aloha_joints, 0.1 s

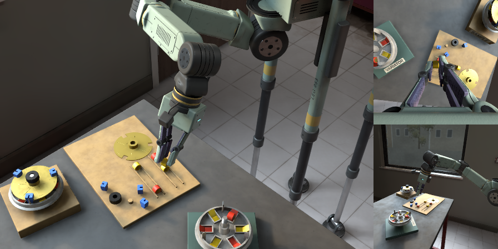R joints 15 111 -75 104 -85 94 54, 649 322 970, 34 9 -94, 58 -81 13, 13. Torso joints 574. Base. Camera 889 1048 1780, -27 -68 -68, -93 37 0
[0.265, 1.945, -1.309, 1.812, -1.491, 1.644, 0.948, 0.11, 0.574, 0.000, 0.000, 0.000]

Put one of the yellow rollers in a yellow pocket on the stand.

[0.140, 1.984, -1.308, 1.677, -1.430, 1.702, 0.788, 0.00, 0.574, 0.000, 0.000, 0.000]
